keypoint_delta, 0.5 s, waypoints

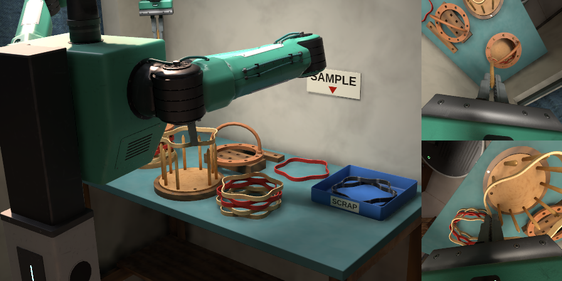R -74 565 1661, 11 99 1, -20 1 98, 3. L -191 304 2014, 1 100 0, -100 1 2, 9. Base. Camera 746, -1 32 95, 100 4 0

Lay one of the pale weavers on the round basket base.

R492503508498500507499499498 L501500499508499500491499501 B500500500
